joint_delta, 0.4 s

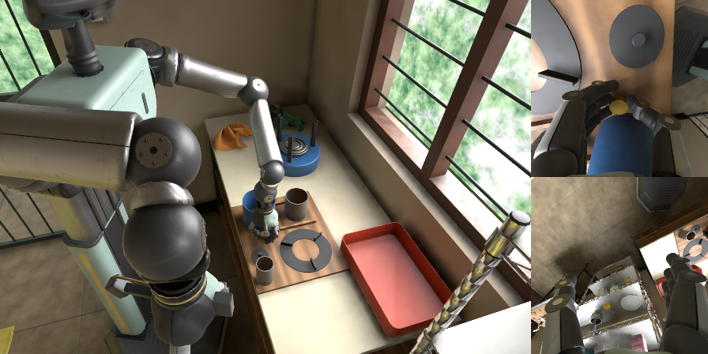R joints -7 139 4 93 -79 48 13, 434 -514 585, 0 0 -100, 0 100 0, 126, tips 0 -75 145, 23 74 147, 0 74 147, -23 74 147. L joints 70 21 -114 86 -57 -16 161, 453 100 36, -1 0 -100, -99 -11 1, 18, tips 0 19 145, 23 -10 145, 0 -17 147, -23 -16 146. Torso joints 869. Base. Camera 551 -708 1089, -9 73 -68, 99 12 1

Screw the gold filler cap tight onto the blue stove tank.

R500499500501500499500500 L568534531604426517568484t500490497i500500500m500508497r500507498 B500500500
